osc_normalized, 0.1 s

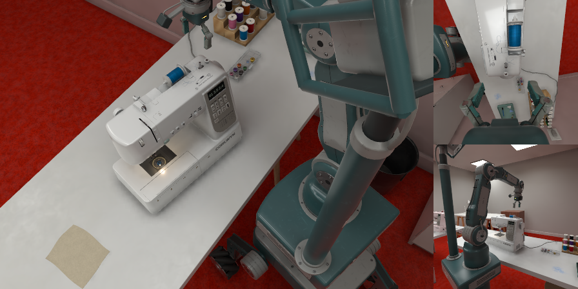R 475 61 384, -1 11 -99, 100 7 -1, 70. Camera -158 476 1086, 44 -31 -85, -64 -76 -6

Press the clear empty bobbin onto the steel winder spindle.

done
